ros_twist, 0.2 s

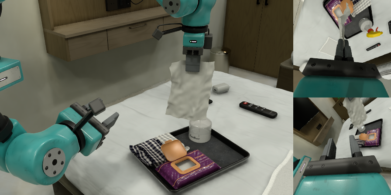R 644 7 835, 8 100 0, 87 -7 -49, 40. L 757 297 865, -1 1 -100, -24 97 1, 2. Camera 999 -498 1170, -40 81 -44, 90 43 -2

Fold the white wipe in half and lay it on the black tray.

right_twist: {linear: {x: -0.007, y: -0.010, z: 0.002}, angular: {x: 0.01, y: 0.04, z: -0.04}}
right_gripper: {position: 0.040}
left_twist: {linear: {x: 0.010, y: 0.015, z: -0.033}, angular: {x: 0.00, y: 0.00, z: 1.45}}
left_gripper: {position: 0.000}
